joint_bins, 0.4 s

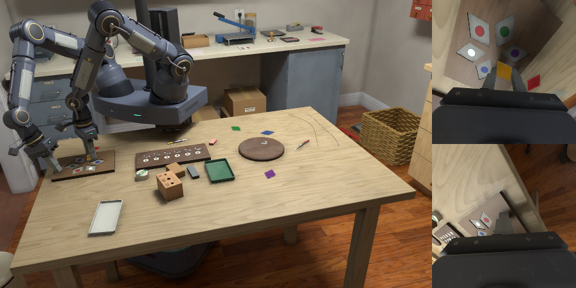R joints -6 65 -5 78 7 47 -9, 517 -66 25, -17 34 -93, 12 -93 -36, 0. L joints -30 62 0 103 -37 30 40, 389 -25 29, 0 0 -100, -42 -91 0, 33. Torso joints 573. Base. Camera 1244 963 685, -79 -40 -47, -43 90 -5

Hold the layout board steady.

128 128 128 128 128 128 128 1 128 130 127 128 128 126 129 62 128 128 128 128
